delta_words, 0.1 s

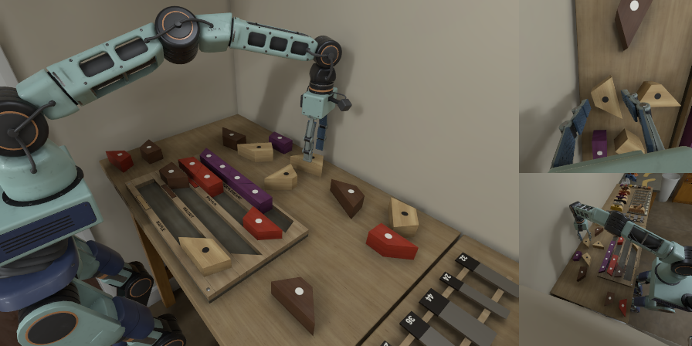R 153 466 784, -2 100 0, -56 -1 -83, 71. Base. Camera 537, -1 57 82, 100 3 0

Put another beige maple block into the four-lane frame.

R right 1 down 2 tipaway 0 B500500500
